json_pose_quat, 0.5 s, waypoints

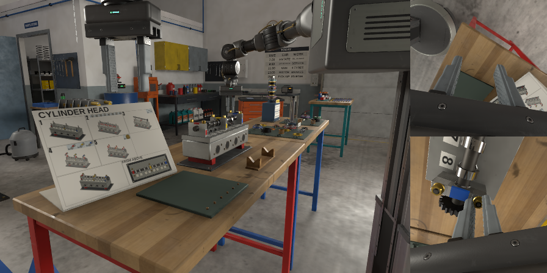R 459 -683 190, 0 0 -100, 95 30 0, 12. L 447 280 335, 0 1 -100, 100 5 0, 48. Base. Camera 196 679 343, 27 -94 -21, -96 -28 0
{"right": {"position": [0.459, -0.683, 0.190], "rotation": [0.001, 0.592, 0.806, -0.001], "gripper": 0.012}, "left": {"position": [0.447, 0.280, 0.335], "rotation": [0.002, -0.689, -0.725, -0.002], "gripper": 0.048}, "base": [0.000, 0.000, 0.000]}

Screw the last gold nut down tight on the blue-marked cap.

{"right": {"position": [0.459, -0.684, 0.190], "gripper": 0.025}, "left": {"position": [0.447, 0.281, 0.335]}}
